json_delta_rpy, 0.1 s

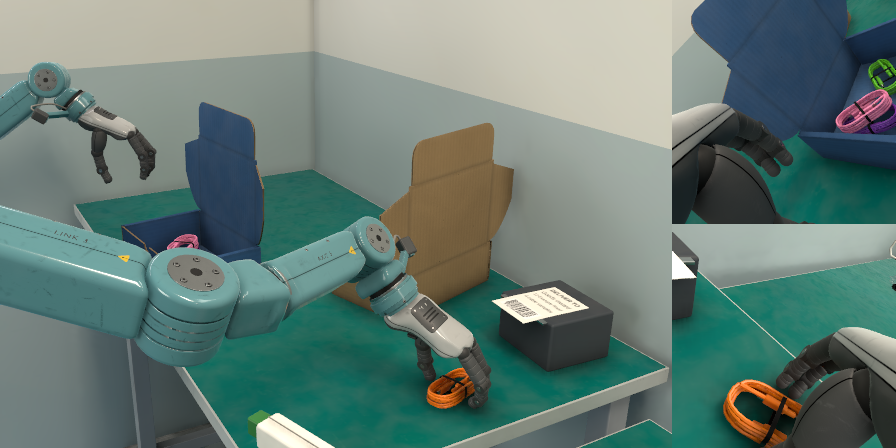R 696 -384 818, 28 7 -96, 26 -96 1, 62, tips 15 8 125, 21 85 126, 4 85 125. L 495 370 942, 11 -7 -99, -84 52 -13, 56, tips 15 -11 124, 21 -82 125, 4 -83 125. Base. Camera 105 -1058 1374, 48 80 -35, 86 -52 0

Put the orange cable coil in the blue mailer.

{"right": {"grip": 0.56, "thumb": {"thumb_x": 0.0, "thumb_y": 1.0, "thumb_z": 0.0}, "index": {"index_x": 0.0, "index_y": -1.0, "index_z": 0.0}, "middle": {"middle_x": -0.1, "middle_y": -1.1, "middle_z": -0.4}}, "left": {"grip": 0.59}}
